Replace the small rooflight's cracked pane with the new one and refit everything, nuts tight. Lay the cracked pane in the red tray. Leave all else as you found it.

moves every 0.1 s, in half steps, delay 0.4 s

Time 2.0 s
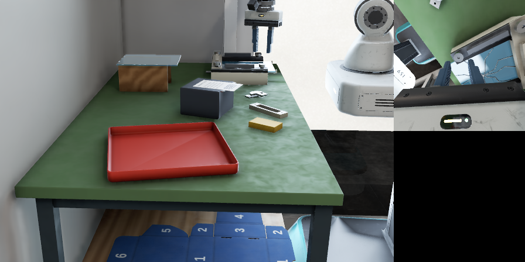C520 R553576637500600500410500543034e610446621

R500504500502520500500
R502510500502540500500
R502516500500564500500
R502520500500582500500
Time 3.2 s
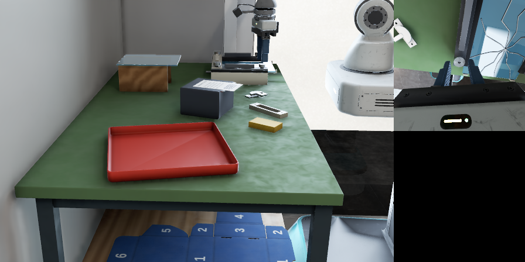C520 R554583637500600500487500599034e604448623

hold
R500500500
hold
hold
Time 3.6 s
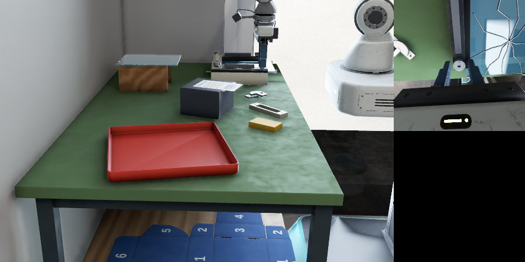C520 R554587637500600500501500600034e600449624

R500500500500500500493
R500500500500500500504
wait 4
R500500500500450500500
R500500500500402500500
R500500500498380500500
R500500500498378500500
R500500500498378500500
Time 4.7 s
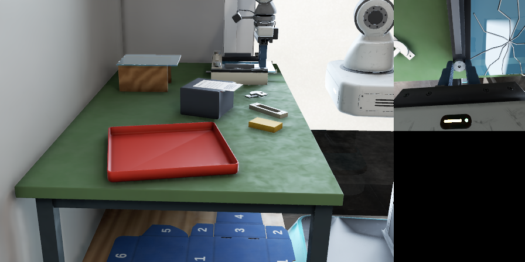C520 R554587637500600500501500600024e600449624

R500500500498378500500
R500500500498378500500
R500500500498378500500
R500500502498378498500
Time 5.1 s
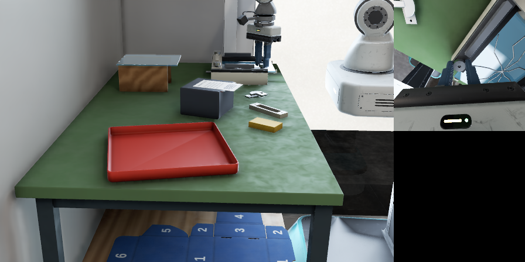C520 R554587637500600501430500572024e600449624

R500500502498378498500
R500500502498378498500
R500500502500378498500
R500500502500378500500
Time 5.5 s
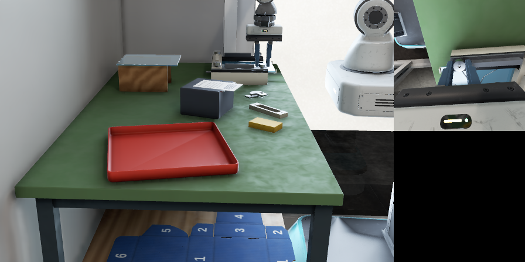C520 R554587637499600501400499491024e600449624

R500500500500378500500
R500500500500378500500
R500500500500380500500
R500500500498380500500
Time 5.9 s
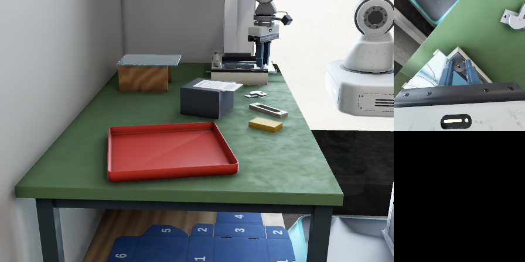C520 R554587637500600500444500417024e600449624

R500500500498378500500
R500500500498378500500
R500500500498378500500
R500500500498378498500
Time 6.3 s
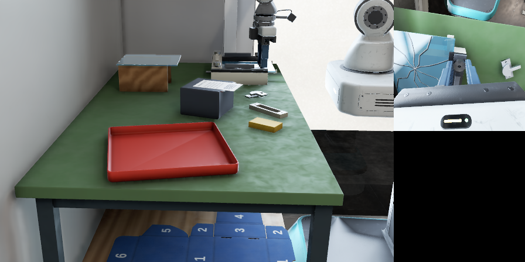C520 R554587637500600500528500404024e600449624

R500500500498378498500
R500500500498378498500
R500500500498378498500
R500500500498378498500
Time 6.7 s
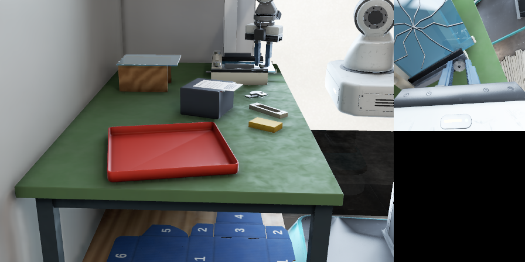C520 R554587637499600501592501462024e600449624

R500500500500386498510
R500500500500428498505
R500500500500472498500
hold
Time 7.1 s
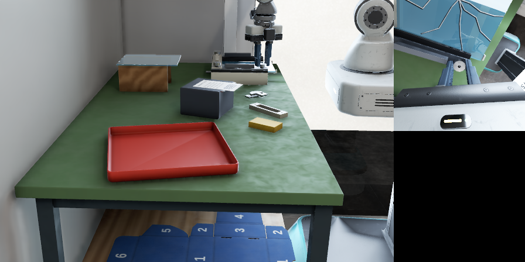C520 R554587637499600500593501537024e600449624

R500500500500508500500
R500500500500550500500
R502500500500594500500
R500500500502618500500
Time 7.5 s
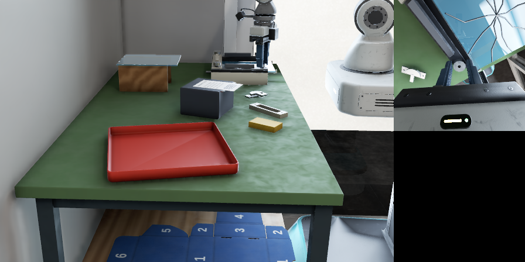C520 R554587637500600500551500586029e600449624

R500498500502622500500
R500498500502622500500
R500500502500622500500
R500500500500622500500
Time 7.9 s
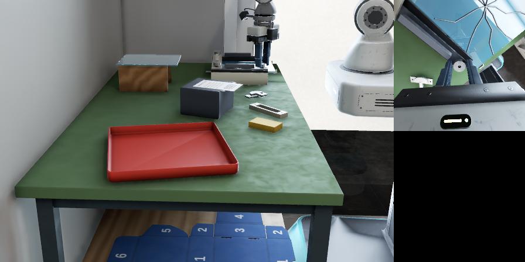C520 R554587637500600500577500564029e600449624

R500500500502622500500
R498500500502622500500
R500500500500622500500
R500500500500622500500
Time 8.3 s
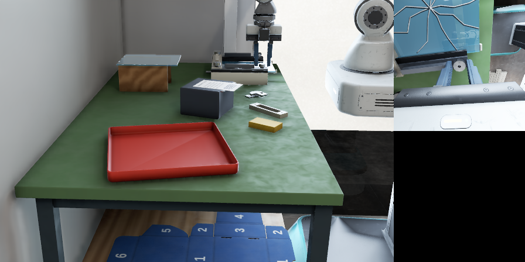C520 R554587637500600500598500481029e600449624

R500500500500622500500
R500500500500620500500
R500500500502620500500
R502498500502622500500
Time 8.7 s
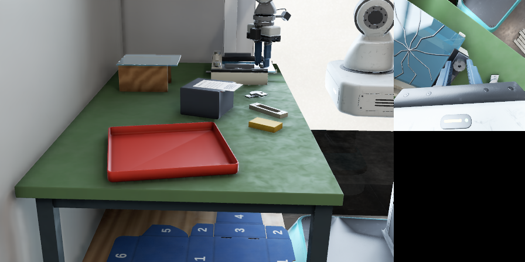C520 R554587637500600500557500418029e600449624

R500498500500622500500
R500500500500622500500
R500502500500622500500
R500500500500622500500
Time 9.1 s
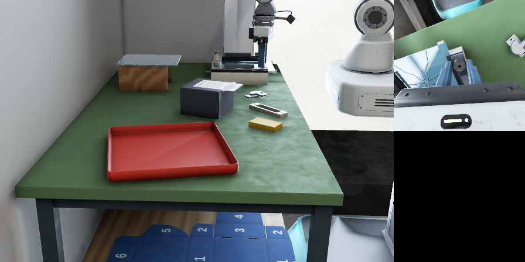C520 R554587637500600500462500407029e600449624

R500500502500622500500
R500500500500622500500
R500500498502622500500
R500498500502622500500
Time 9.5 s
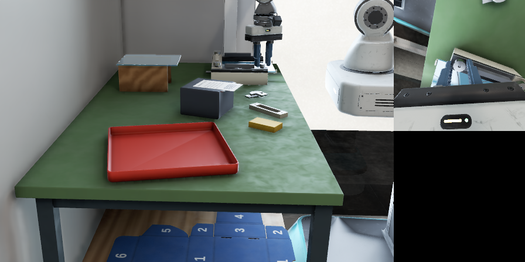C520 R554587637500600500404500471029e600449624

R500500500500622500500
R500500500500622500500
R500500500500614500489
R500500500500572500500
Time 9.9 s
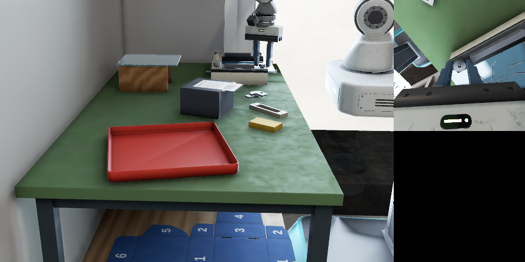C520 R554587637500600500411500546029e600449624

R500500500500528500500
hold
hold
R500500500500498500493
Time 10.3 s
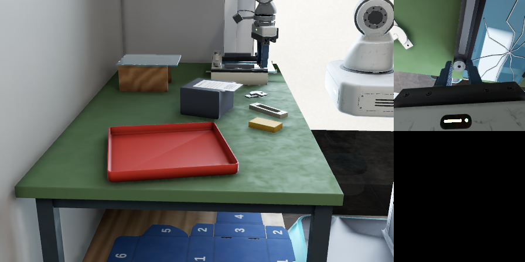C520 R554587637500600500489500599029e600449624

R500500500500500500504
hold
hold
hold
hold
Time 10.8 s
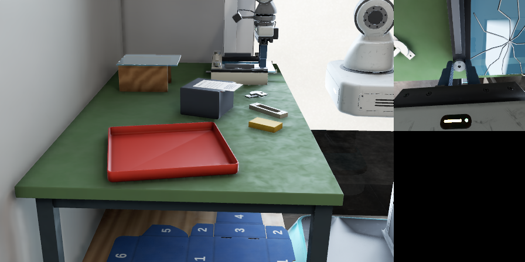C520 R554587637500600500501500600024e600449624

R500500500500450500500
R500500500500400500500
R500500500500380500500
R500500500500380500500
R500500500500378500500
R500500500500378500500
R500500500500378500500
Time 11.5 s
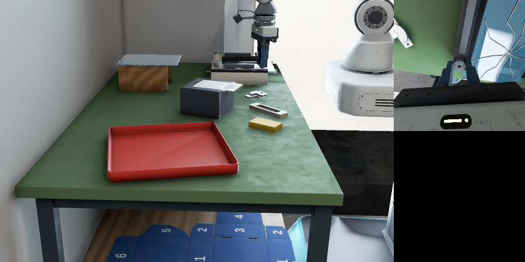C520 R554587637500600500467500594024e600449624

R500500500498378500500
R500500500498378500500
R500500500498378500500
R500500500500378500500
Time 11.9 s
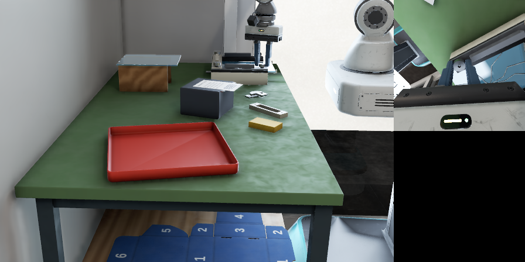C520 R554587637500600500406500535024e600449624

R500500500498378500500
R500500500498378500500
R500500500498378500500
R500500500498380500500
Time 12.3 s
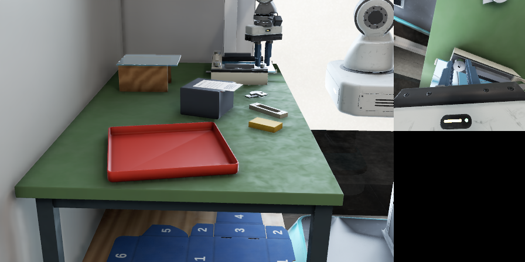C520 R554587637500600500414500449024e600449624

R500500500498380500500
R500500500498378500500
R500500500498378500500
R500500500498378498500
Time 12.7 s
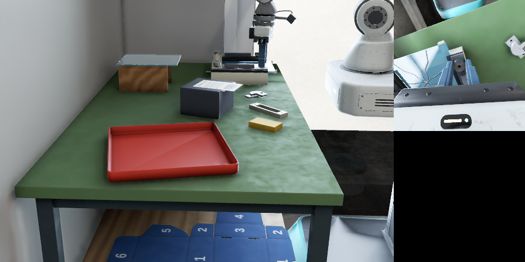C520 R554587637500600500474500403024e600449624

R500500500498378498500
R500500500498378498500
R500500500498378498500
R500500500498378498500
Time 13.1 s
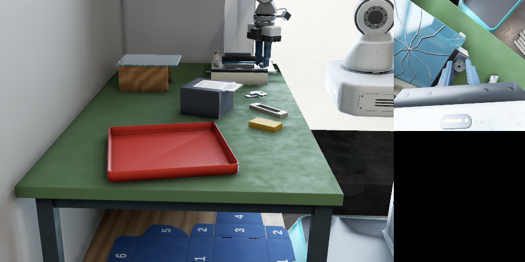C520 R554587637499600501567501426024e600449624

R500500500498378498500
R500500500498378498500
R500500500500386498510
R500500500500428500505
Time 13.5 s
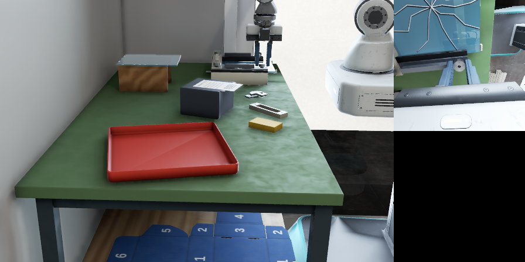C520 R554587637499600501600501505024e600449624

R500500500500472500500
hold
R500498500500508498500
R500500500500550498500
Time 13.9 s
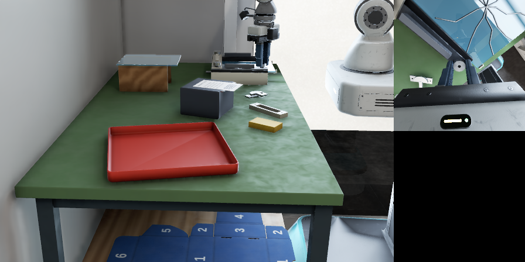C520 R554587637500600500561500579027e600449624

R500500500500594500500
R500500500502618500500
R502498500502622500500
R500500500502622500500
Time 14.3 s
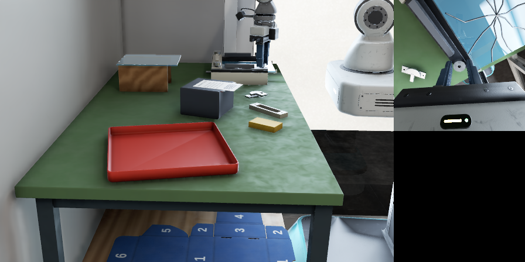C520 R554587637500600500552500585029e600449624

R499500504500622500500
R500500500500622500500
R500500500502622500500
R500500500502622500500
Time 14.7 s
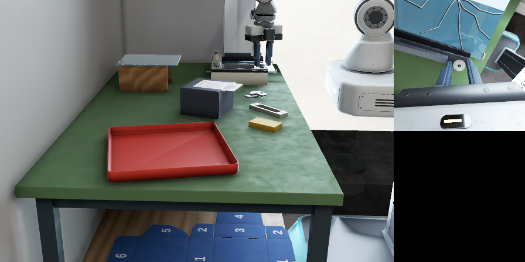C520 R554587636500600500597500525029e600449624

R500500500500622500500
R500498500500622500500
R500500500500622500500
R500500500502622500500
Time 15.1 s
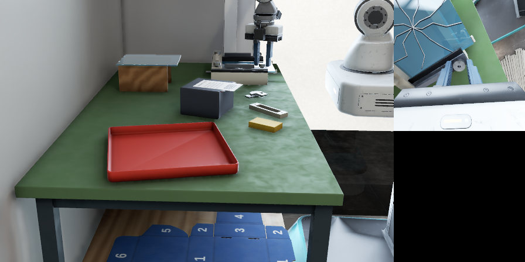C520 R554587637500600500581500441029e600449624

R500500500500622500500
R500500500500620500500
R500500500500620500500
R500500500500622500500
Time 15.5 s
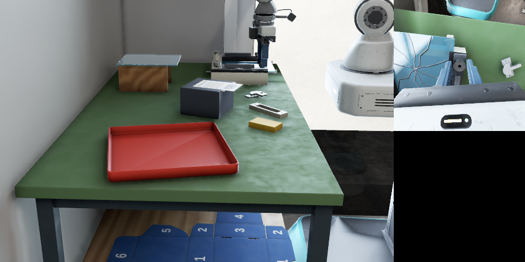C520 R554587637500600500505500400029e600449624

R500498500500622500500
R500500500500622500500
R500500502502622500500
R500500500502622498500
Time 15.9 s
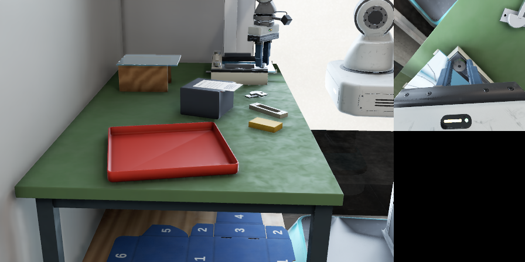C520 R554587637500600500426500432029e600449624

R500500500500622500500
R500500500500622500500
R500500500500622500500
R500498500502622500500
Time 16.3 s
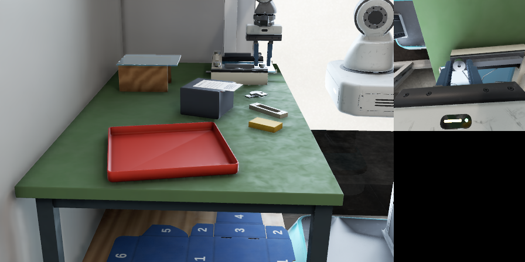C520 R554587637500600500401500515029e600449624

R500500500502614500489
R500500500500572500500
R500500500500528500500
hold
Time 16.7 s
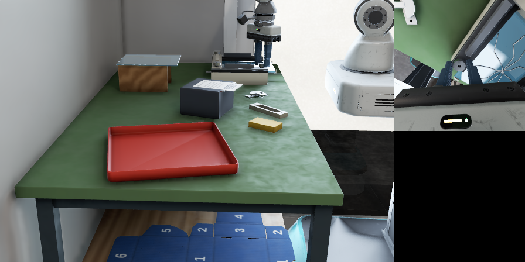C520 R554587637500600500449500586029e600449624

hold
R500500500500500500493
R500500500500500500504
hold
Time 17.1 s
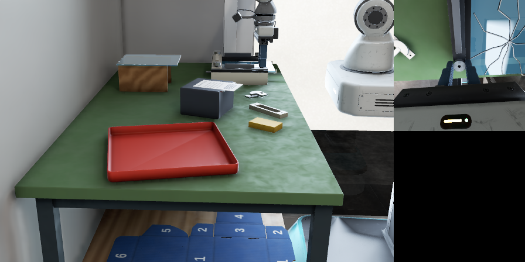C520 R554587637500600500501500600024e600449624

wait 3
R500498500500450500500
R500498500500400500500
R500498500500380500500
R500498500498380500500
R500498500498378500500
R500498500498378500500
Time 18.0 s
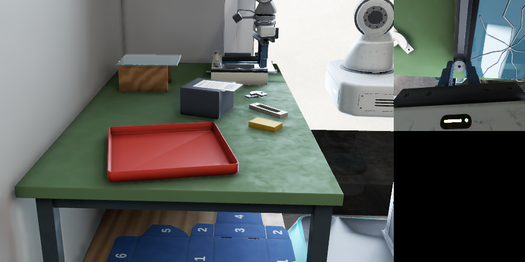C520 R554587637500600500478500597024e600449624

R500498500498378500500
R500498500498378500500
R500498500498378498500
R500498500498378498500
